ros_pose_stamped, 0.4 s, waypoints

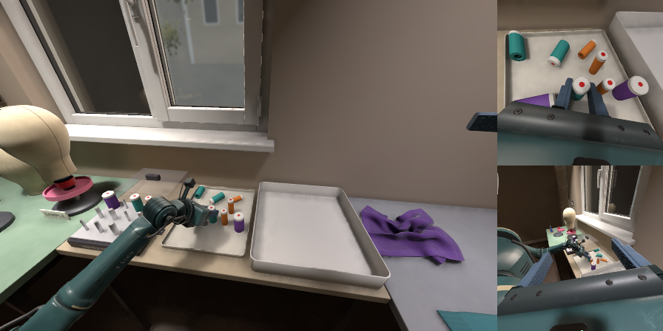R 235 -274 430, 58 81 -7, 81 -57 17, 110. L 566 78 55, 60 -47 -64, -62 -78 0, 28. Base. Camera 119 -9 492, 86 -9 -50, -10 -99 0
right_pose: {position: {x: 0.2347, y: -0.2742, z: 0.4297}, orientation: {x: -0.620, y: -0.388, z: -0.631, w: 0.259}}
right_gripper: {position: 0.1100}
left_pose: {position: {x: 0.5655, y: 0.0780, z: 0.0548}, orientation: {x: 0.855, y: -0.298, z: 0.401, w: 0.137}}
left_gripper: {position: 0.0281}
base: {forward: 0.0000, left: 0.0000, turn_left: 0.000}

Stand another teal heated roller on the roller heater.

right_pose: {position: {x: 0.2349, y: -0.2742, z: 0.4297}, orientation: {x: -0.620, y: -0.388, z: -0.631, w: 0.259}}
left_pose: {position: {x: 0.5435, y: 0.1787, z: 0.1731}, orientation: {x: 0.878, y: -0.219, z: 0.413, w: 0.100}}
left_gripper: {position: 0.0009}
base: {forward: 0.0001, left: 0.0000, turn_left: 0.000}
